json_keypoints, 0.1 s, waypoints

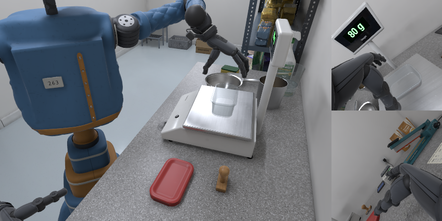R 615 -53 117, -4 100 1, 100 4 -1, 95, tips 17 -9 123, 29 101 125, 6 104 125, -18 103 121. L 352 525 241, 7 7 -100, -67 -74 -9, 96, tips 17 22 117, 30 -115 118, 6 -116 119, -19 -116 116. Camera 983 53 591, -78 30 -55, 37 93 -1
{"right": {"points": [619.9, -172.9, 115.9, 557.6, -55.3, 117.8, 672.7, -50.7, 117.1], "thumb": [17.0, -9.4, 123.0], "index": [28.5, 100.9, 125.2], "middle": [5.6, 103.9, 125.0], "ring": [-17.7, 103.5, 121.3]}, "left": {"points": [343.4, 517.2, 360.4, 312.9, 482.3, 235.4, 390.1, 568.2, 246.4], "thumb": [16.9, 22.0, 116.9], "index": [30.1, -115.2, 117.8], "middle": [5.6, -116.2, 119.4], "ring": [-18.9, -115.7, 116.2]}}

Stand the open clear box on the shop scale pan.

{"right": {"points": [619.3, -172.5, 116.1, 556.6, -54.9, 118.0, 672.5, -50.3, 117.3], "thumb": [16.5, -8.4, 123.8], "index": [29.1, 102.9, 125.1], "middle": [5.6, 104.1, 125.0], "ring": [-18.0, 103.7, 121.2]}, "left": {"points": [338.6, 512.5, 372.7, 307.4, 477.4, 248.0, 385.4, 562.6, 258.4], "thumb": [16.9, 22.4, 116.7], "index": [29.6, -115.2, 117.8], "middle": [5.6, -116.5, 119.6], "ring": [-18.9, -115.3, 116.0]}}
